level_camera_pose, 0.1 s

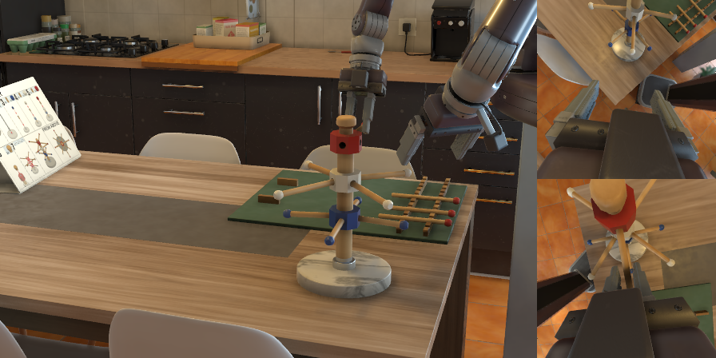R 188 394 1700, -13 92 -38, -95 -1 33, 25. L 269 346 1311, -22 79 58, 94 0 35, 94. Base. Camera 1445, 0 29 96, 100 1 0
R547598675487592462405499533025 L567587578478579558594500535094 B500500500

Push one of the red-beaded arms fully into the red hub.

R547598675487592462405500533030
